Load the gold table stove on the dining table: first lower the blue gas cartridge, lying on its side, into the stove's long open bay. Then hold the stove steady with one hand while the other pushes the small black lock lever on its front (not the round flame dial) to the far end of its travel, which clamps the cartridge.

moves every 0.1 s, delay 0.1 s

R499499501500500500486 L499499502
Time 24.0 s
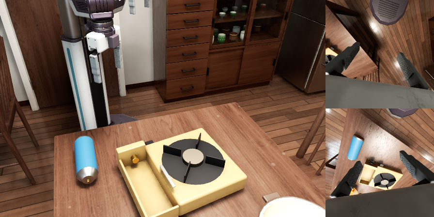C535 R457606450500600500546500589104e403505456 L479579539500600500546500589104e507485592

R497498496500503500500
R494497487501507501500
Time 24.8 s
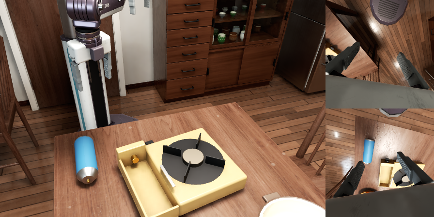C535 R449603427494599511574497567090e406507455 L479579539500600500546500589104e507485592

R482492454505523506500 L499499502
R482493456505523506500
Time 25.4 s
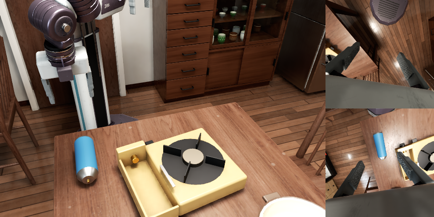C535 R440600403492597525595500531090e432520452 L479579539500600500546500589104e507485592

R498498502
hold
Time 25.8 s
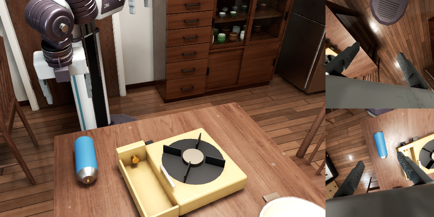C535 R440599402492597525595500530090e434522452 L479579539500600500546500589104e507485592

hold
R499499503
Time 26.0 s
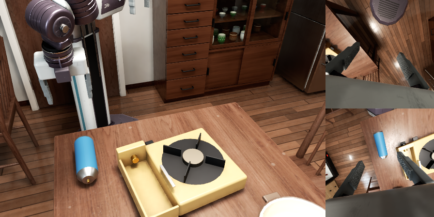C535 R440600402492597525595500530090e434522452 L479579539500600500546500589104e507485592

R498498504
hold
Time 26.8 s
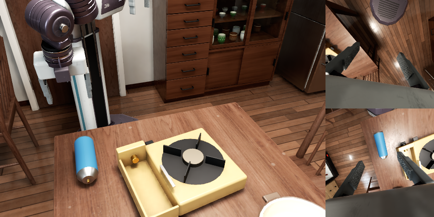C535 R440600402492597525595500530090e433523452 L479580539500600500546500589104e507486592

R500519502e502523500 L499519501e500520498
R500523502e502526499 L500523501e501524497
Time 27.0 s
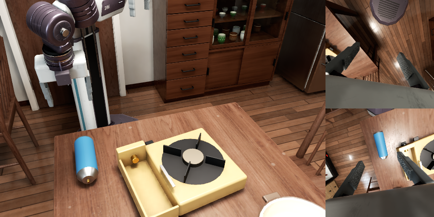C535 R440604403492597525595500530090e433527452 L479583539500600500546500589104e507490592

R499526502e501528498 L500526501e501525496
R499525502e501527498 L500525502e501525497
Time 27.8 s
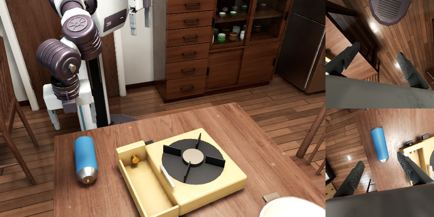C535 R440624402492597525595500530090e433546452 L479603539500600500546500589104e508509591

R500519502e502525500 L499520501e500522499
R499521502e502526499 L499522502e500523498
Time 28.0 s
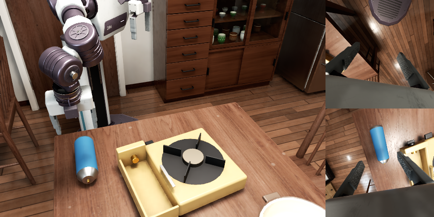C535 R440628402492597525595500530090e433550452 L479607539500600500546500589104e508513591

R499520502e502525499 L499520502e500522499
R499519502e502525499 L500520502e500522499
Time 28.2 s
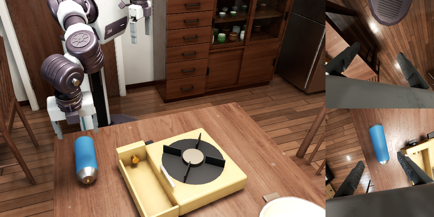C535 R440631402492597525595500530090e433552452 L479611539500600500546500589104e508516591

R499519502e502525500 L500520501e500522499
R500520502e502525500 L500521501e500523498
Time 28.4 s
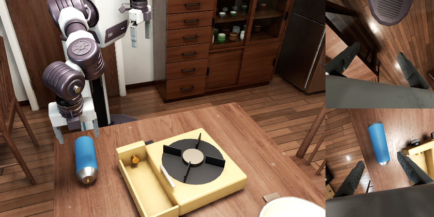C535 R440636402492597525595500530090e433557452 L479615539500600500546500589104e508520591

R500521502e502525499 L499521501e500523498
R499521502e502526499 L499521501e500523498
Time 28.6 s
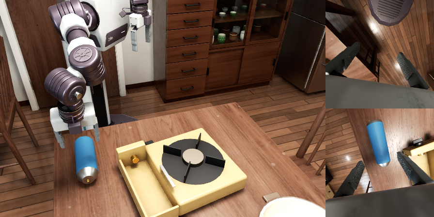C535 R440641402492597525595500530090e433563452 L479621539500600500546500589104e508527591

R499519502e502525500 L499520502e499522499
R499515502e503523501 L500516502e498520502
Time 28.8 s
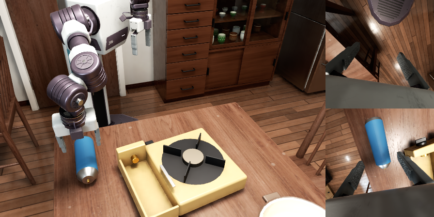C535 R440646402492597525595500530090e433568452 L479625539500600500546500589104e508531591

R500509502e503517501 L500510502e498514501
R500503502e503510500
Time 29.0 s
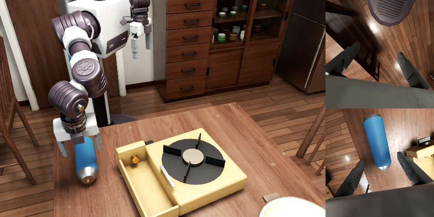C535 R440648402492597525595500530090e433570452 L479628539500600500546500589104e507533592

L499500501
hold
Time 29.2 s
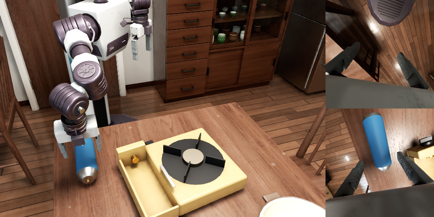C535 R440649402492597525595500530090e434571452 L479628540500600500546500589104e507535592

hold
hold
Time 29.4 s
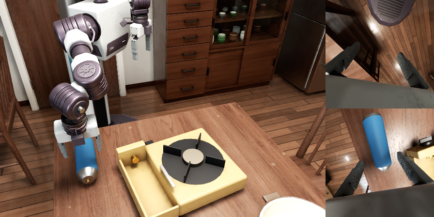C535 R440649402492597525595500530090e434571452 L479629539500600500546500589104e507535592

hold
R499510502
R500521502e494509495
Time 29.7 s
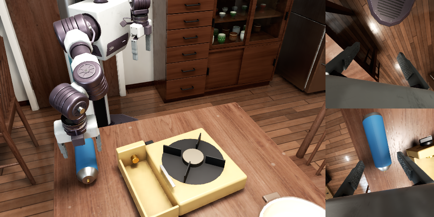C535 R440649402492597525595500530090e434572452 L479629539500600500546500589104e507535592

R500532501
R500535501
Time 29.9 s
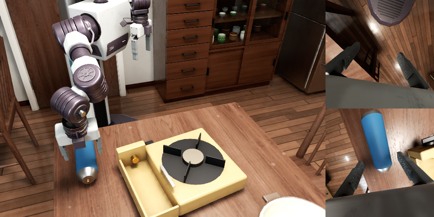C535 R440655403492597525595500530090e432574451 L479629539500600500546500589104e507535592

R500532501
R500522501499500499500
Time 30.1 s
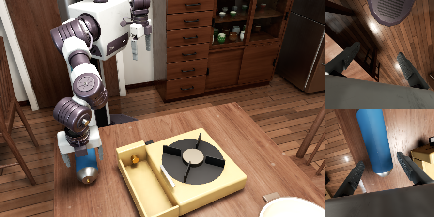C535 R440661403492596525595500530090e431577450 L479629539500600500546500589104e507535592

R500510502
R499502502
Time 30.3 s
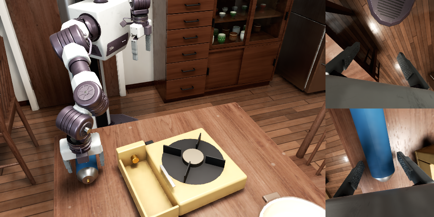C535 R440667402492597525595500530090e431579449 L479629539500600500546500589104e507535592

hold
hold
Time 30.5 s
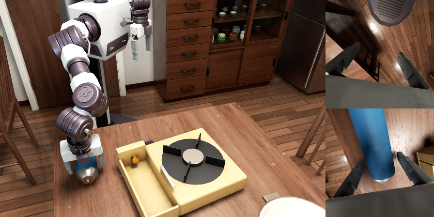C535 R440667402492597524595500530090e430579449 L479629539500600500546500589104e507535592

hold
R500499502500500500460
hold
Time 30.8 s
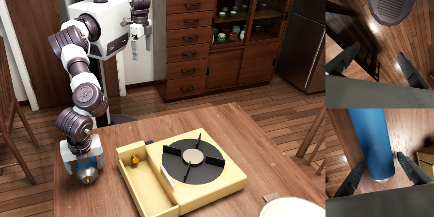C535 R440667402493597525595500530090e430580449 L479629539500600500546500589104e507535592

hold
hold
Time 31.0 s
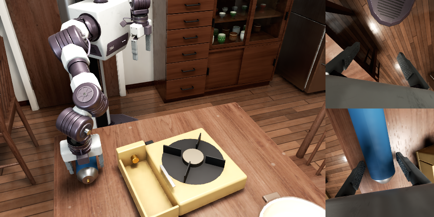C535 R440667402492597525595500530080e430580449 L479629539500600500546500589104e507535592

hold
hold
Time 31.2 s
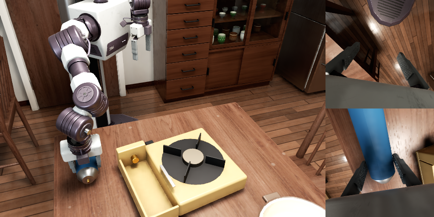C535 R440667402492597525595500530066e430580449 L479629539500600500546500589104e507535592

hold
hold
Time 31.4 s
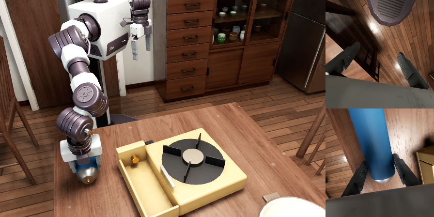C535 R440667402492597525595500530066e430580449 L479629539500600500546500589104e507535592

hold
hold
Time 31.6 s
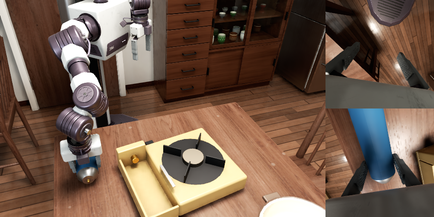C535 R440667402492597525595500530065e430580449 L479629539500600500546500589104e507535592

R499493502
R499483502
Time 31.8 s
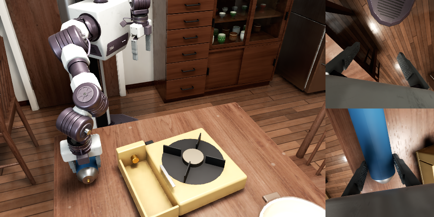C535 R440667402492597524595500530065e430579449 L479629539500600500546500589104e507535592

R499474502500497500500
R499469502500492501500
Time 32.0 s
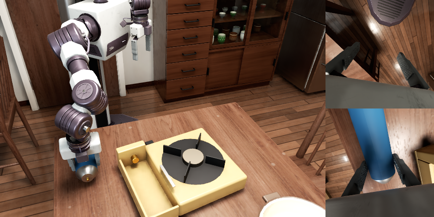C535 R440664402493597524595500530065e430578449 L479629539500600500546500589104e507535592

R499469501499485502500
R499469500498475502500
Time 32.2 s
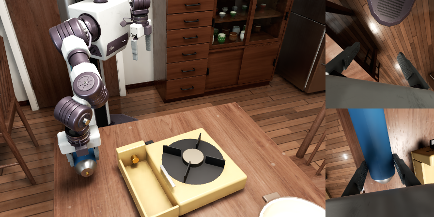C535 R440656402489597522591501540065e432572452 L479629539500600500546500589104e507535592

R501470499498466502500
R504470498497460502500
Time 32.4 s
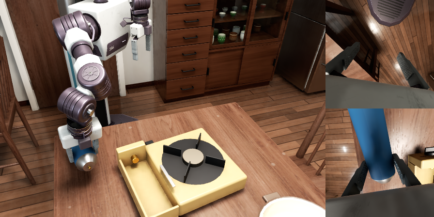C535 R440651401483597517579503561065e434566455 L479629539500600500546500589104e507535592

R508472496496456502500
R514475494496455502500
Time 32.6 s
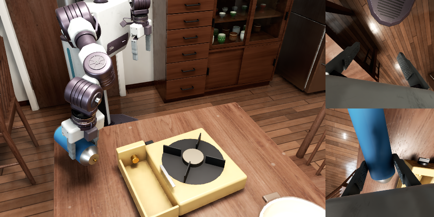C535 R442645400478597508557506582065e436560459 L479629539500600500546500589104e507535592

R520479492496455501500e509487511
R524484491496455500500e503492505
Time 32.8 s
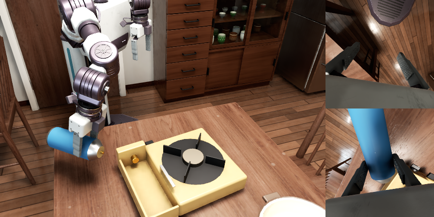C535 R446641398476597497527509596065e438555462 L479629539500600500546500589104e507535592

R527489491497455500500e498494504
R529493491496454499500e495493502
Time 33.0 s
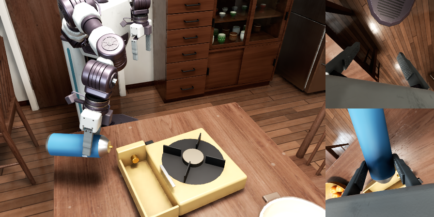C535 R450639397478597490503511599065e437555462 L479629539500600500546500589104e507535592

R531496492496455498500e489498498
R532497493497455497500e485504492
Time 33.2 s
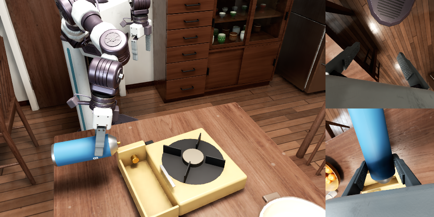C535 R458639394486597479463515592065e434552462 L479629539500600500546500589104e507535592

R532498494497455497500e486506491
R532499494498455497500
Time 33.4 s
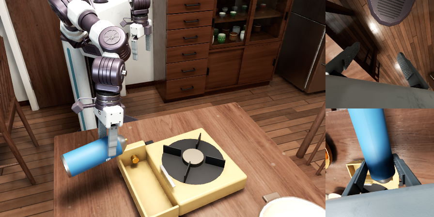C535 R465639392496597474436517575065e430553461 L479629539500600500546500589104e507535592

R533499495498455497500
R533498496498455496500
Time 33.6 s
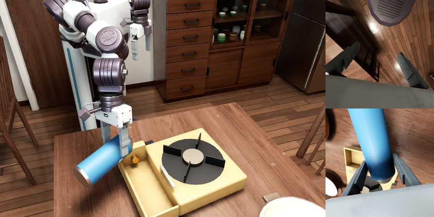C535 R470639391504596474420519557065e429553460 L479629539500600500546500589104e507535592

R532498498499455496500
R530498498500454496500
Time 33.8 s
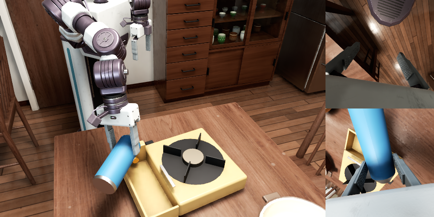C535 R477639390515596476407522528065e428554460 L479629539500600500546500589104e507535592

R527498499501457496500
R522498500501463497500
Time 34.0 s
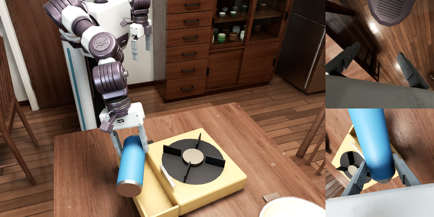C535 R485639389526595486404525490065e430558457 L479629539500600500546500589104e507535592

R516498501500472498500
R511498502500481498500
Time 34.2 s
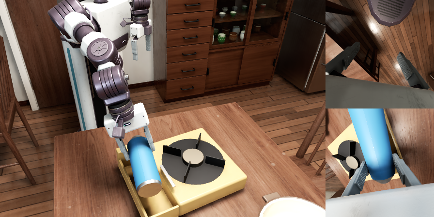C535 R488640389529595491407526473065e432561457 L479629539500600500546500589104e507535592

R506497502500490498500
R502497501500496499500
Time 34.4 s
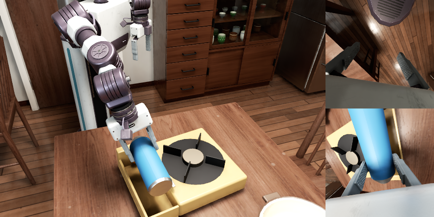C535 R490640389531595496412527462065e434564455 L479629539500600500546500589104e507535592

R500497501
R499498502499500500500
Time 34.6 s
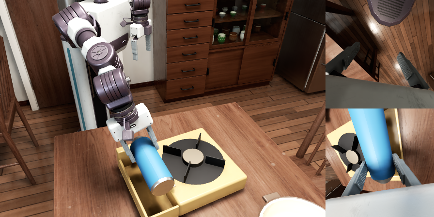C535 R490639389531595496412528461065e434565455 L479629539500600500546500589104e507535592

hold
R499497502
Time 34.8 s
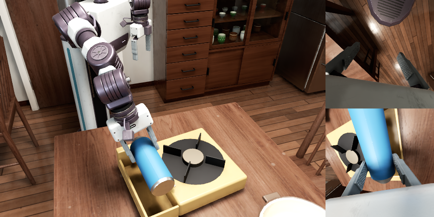C535 R490640389531595496412527461065e434565455 L479629539500600500546500589104e507535592

hold
hold
R500497501
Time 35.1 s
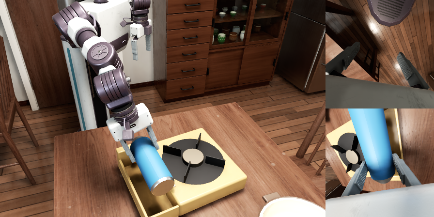C535 R490640389531595496412527461065e434565456 L479629539500600500546500589104e507535592

R500496501
hold
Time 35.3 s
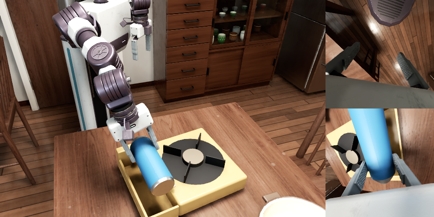C535 R490639389531595496412527461065e434565455 L479629539500600500546500589104e507535592

hold
hold
R499506503
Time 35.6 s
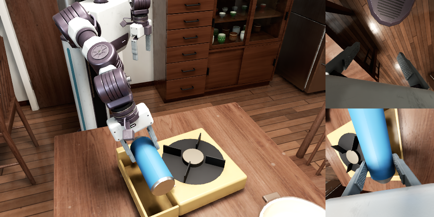C535 R490639389531595496412527461065e435565456 L479629539500600500546500589104e507535592

R498517504
R498528504
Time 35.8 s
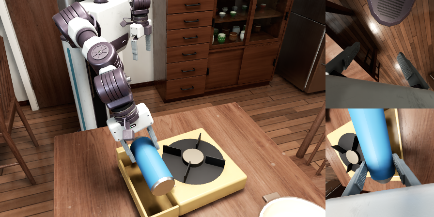C535 R490641389531595495412527461065e434566455 L479629539500600500546500589104e507535592

R499533504
R499528503
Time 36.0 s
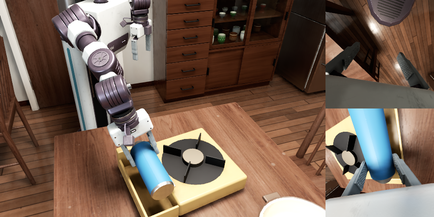C535 R490648390531595496412527461065e434568454 L479629539500600500546500589104e507535592

R499519502
R499512502
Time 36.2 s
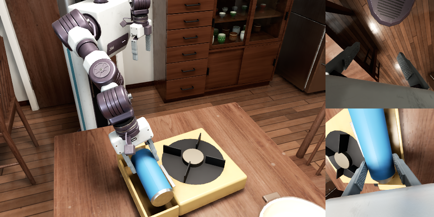C535 R490653390531595496412527461065e434570453 L479629539500600500546500589104e507535592

R499510502
R499508502
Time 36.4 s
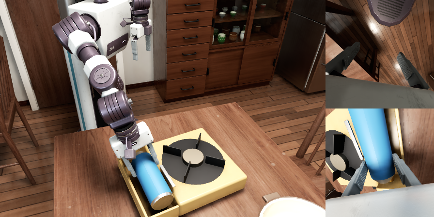C535 R490657390531595496412527461065e434572452 L479629539500600500546500589104e507535592

R499507501
R499504501
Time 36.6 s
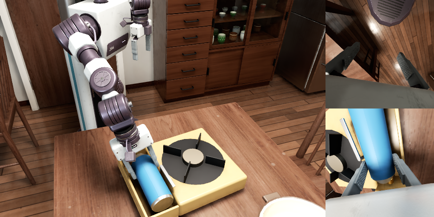C535 R490659390531595496412527461065e434573452 L479629539500600500546500589104e507535592

hold
hold
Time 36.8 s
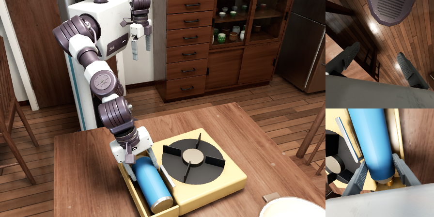C535 R490661390531595496412527461065e434574452 L479629539500600500546500589104e507535592

hold
R500498502500500500510
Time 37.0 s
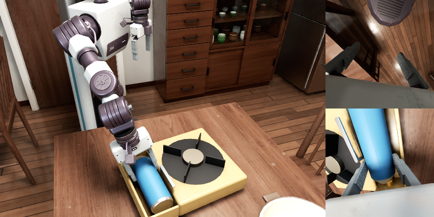C535 R490661390531595496412527461065e434573452 L479629539500600500546500589104e507535592

R500498502500500500505
hold
